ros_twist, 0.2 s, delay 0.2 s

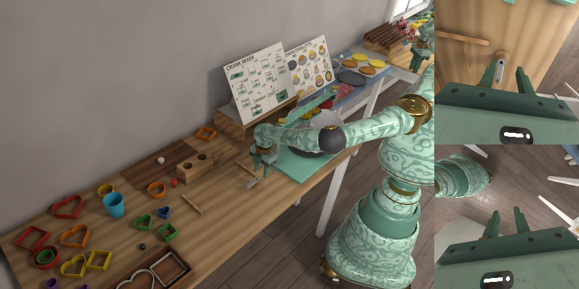R 256 -419 1118, 0 2 -100, 71 -71 -1, 31. L 429 537 914, -1 -1 -100, -100 6 1, 42. Base. Camera -189 1387 1943, 55 -53 -65, -69 -72 0

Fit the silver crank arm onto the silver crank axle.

right_twist: {linear: {x: 0.000, y: 0.000, z: 0.000}, angular: {x: 0.00, y: 0.00, z: 0.00}}
right_gripper: {position: 0.031}
left_twist: {linear: {x: 0.004, y: 0.002, z: 0.001}, angular: {x: -0.01, y: 0.00, z: 0.02}}
left_gripper: {position: 0.042}
cmd_vel: {linear: {x: 0.000, y: 0.000}, angular: {z: 0.00}}
